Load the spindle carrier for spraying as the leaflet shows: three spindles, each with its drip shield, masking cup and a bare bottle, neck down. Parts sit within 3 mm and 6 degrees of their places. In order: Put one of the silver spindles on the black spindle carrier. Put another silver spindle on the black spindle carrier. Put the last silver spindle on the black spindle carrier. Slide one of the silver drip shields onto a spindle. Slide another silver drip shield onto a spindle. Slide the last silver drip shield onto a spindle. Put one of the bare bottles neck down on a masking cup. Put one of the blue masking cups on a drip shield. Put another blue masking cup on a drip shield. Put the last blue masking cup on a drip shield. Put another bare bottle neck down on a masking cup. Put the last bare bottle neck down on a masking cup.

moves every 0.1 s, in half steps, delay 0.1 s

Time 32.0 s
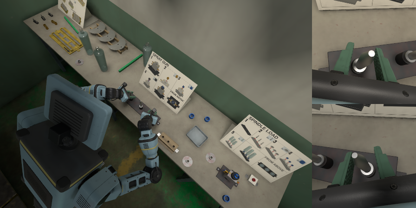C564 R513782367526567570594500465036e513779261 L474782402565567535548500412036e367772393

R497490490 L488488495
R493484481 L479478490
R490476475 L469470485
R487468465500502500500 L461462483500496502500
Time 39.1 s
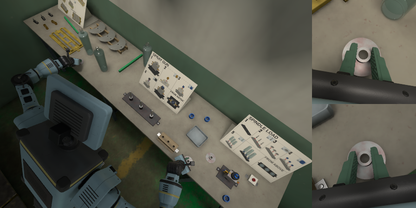C564 R577794283561574528542500409025e517748195 L348793489511571570599500484024e301737387

R471436538500492500500 L532438480494504502500
R460430551500490500500 L547432470494504502500
R449436564500490500500 L562438457494506502500
R442442572500488500500 L571446445494508502500
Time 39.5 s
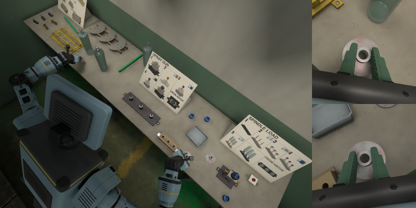C564 R571781290559574532547500412025e519750199 L355780484512573567598500482024e301734387

R438448575500486500500 L575454438496510502500
R434452579500486500500 L578458430496510502500
R432454579500486498500 L574466424496512500500
R430454577500486500500 L573470420496514500500
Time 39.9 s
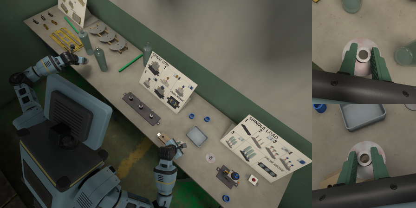C564 R558769306555574537556500417025e523758215 L371769471516575564597501475024e302733388

R426452572500486500500 L571472417498516500500e509490509
R426452570500484500500 L573476416498518500500e515490511
R424454570500484500500e514470581 L575480416498518500500e521494516
R422456572500484500500e517446570 L577486418498520500500e529498518
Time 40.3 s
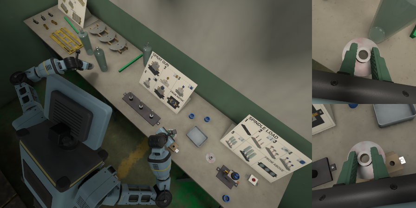C564 R542759323551574543565500424025e526760236 L387763453523576561593500464024e304732389

R422460572500482500500e511444569 L580490422500520500500e534498521
R422468574500480500500e502452574 L584496424502522498500
R423472580502480500500e498452572 L590498427502524498500
R425478582502482502500e490462577 L590500431502526498500
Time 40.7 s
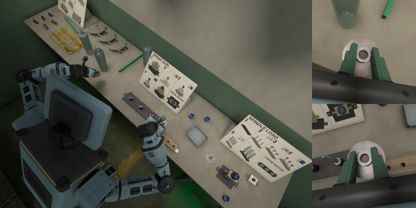C564 R524751339546574549574499433025e528749252 L405761435532576557587500450024e312731394

R425484584500480502500 L596502433502528498500
R427492586500480500500 L597506438502528496500
R429498589500480500500 L597504438502528494500e570504522
R431508587500478500500 L593502439504528494500e569498518
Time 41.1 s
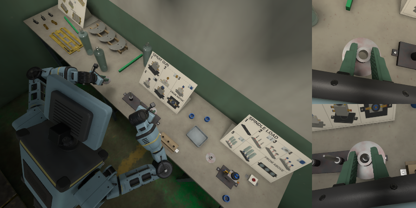C564 R508747357537575555583500444025e524743271 L426761421544574550575500434024e326733400

R435520581502478500500 L585498447504528494500
R444532570502480500500 L568498457502524496500
R458542555502484500500 L549498468502518496500
R471542538502488500500 L530496478502510498500
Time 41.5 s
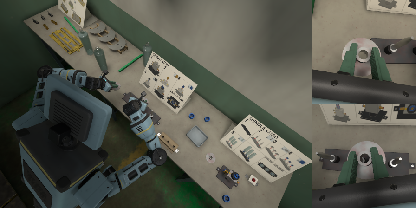C564 R494751375528575560591500458025e516744284 L444761410556571542560500420024e339733404

R486536519500492500500 L513498489500506498500
R494524506 L504498496
hold
R500504500
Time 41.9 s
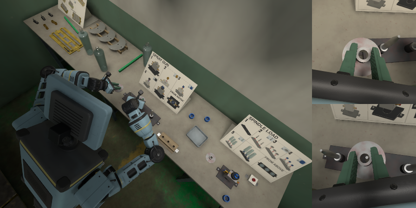C564 R490759380524574562593500463025e514748287 L448761407559570540556500417024e342734404

hold
hold
R502502500
R504504502502500500500
R506506502
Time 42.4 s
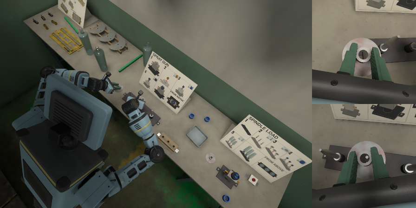C564 R490759380524574562593500463025e514748286 L448761407559570540556500417024e342734404

R506510502
R504518504502500498500
R502524504
R502530500
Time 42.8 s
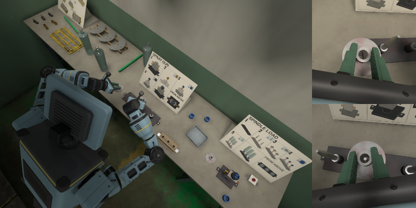C564 R491762381525574563593500463025e514750286 L448761407559570540556500417024e342734404

R502536500
R500544500
R500550500
R500552500
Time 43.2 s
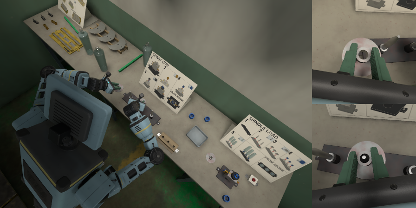C564 R491770381525573563593500463025e514754284 L448761407559570540556500417024e342734404

R500550500
R500542500
R502534500
R502522498
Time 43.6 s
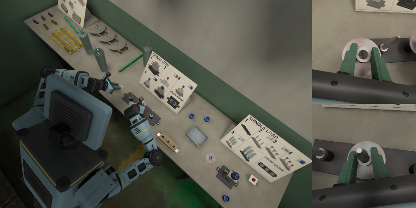C564 R491781381525573563593500464025e513760282 L448761407559570540556500417024e342734404

R502512498500500500521
L500500500
hold
hold
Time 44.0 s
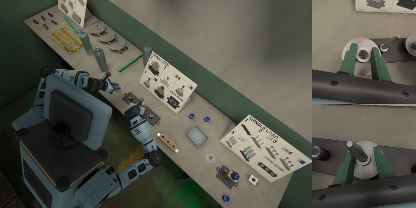C564 R491784381525573564593500464042e513762281 L448761407559570540556500417024e342734404

R498500500
hold
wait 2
R498494496
R497488492 L502498500
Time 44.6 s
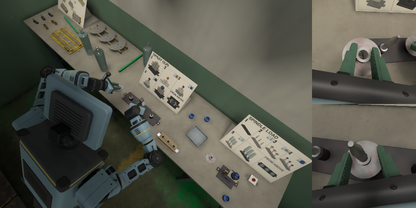C564 R491784381525573564593500464046e513762281 L448761407559570540556500417024e342734404

R493478481 L508492497
R492470473500502500500 L519484491
R495460459500504500500 L537472487
R500452448500508500500 L554464482500502502500
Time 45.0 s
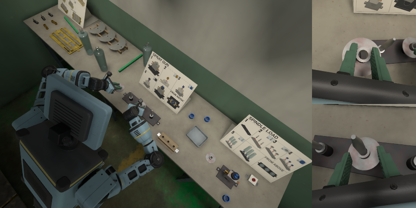C564 R490778376525573563593500463046e514760280 L451759406559570540556500417024e344733404

R515448437500512500500e524474474 L564470477e572476500
R532446428500516500500e529470464 L568482473
R550450426500520500500e532474452 L558500477500502500500
R566454425500522500500 L543516483
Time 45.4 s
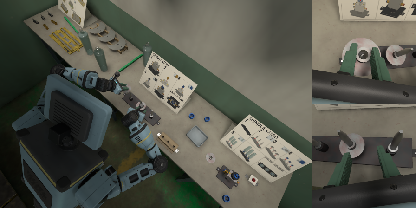C564 R494767362532573561589500454046e520756274 L465753401559571539555500417024e360729404

R578462430500520500500 L525522492
R587470437500518500503 L508518497
R596480448500518498500 L502510498
R602488458502518498500 L500504498
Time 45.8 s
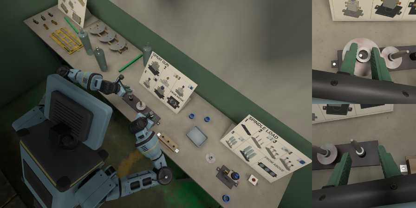C564 R512759348541572556581500441049e526751260 L470757399559571538554500416024e366731404

R605500464502518500500
R609508467502516500500
R605516464500514498500e505494440
R600522458500514498503e503494438
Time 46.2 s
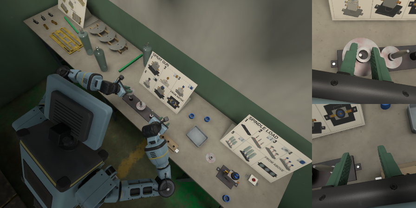C564 R535760340547571552573501432049e529751245 L470758399559571538554500416024e366731404

R596524450502514498500e499498434
R593526441502512498500e495498431
R589524435502512498500
R584524430500512498500
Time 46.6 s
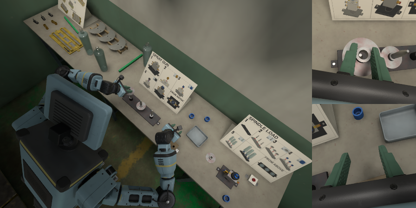C564 R556765328553570547566501425052e529750231 L470758399559571538554500416024e366731403

R582524428500510498500
R582524428502508498500
R580526426502508498500
R580524424500508498500
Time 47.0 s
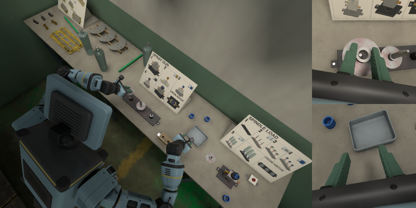C564 R575770312557569544560500420052e527748217 L470758399559571538554500416024e366731403

R580526426500506498500
R582528428502506498500
R582530432502506498500e492484473
R581532438e495492486
